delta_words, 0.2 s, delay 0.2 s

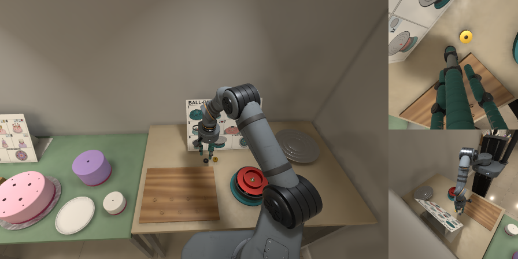R 69 797 570, 0 100 -1, 100 0 0, 44. Base. Camera 877, 0 73 68, 100 0 0

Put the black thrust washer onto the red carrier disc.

R left 2 down 25 away 2 ccw 1 B500500500
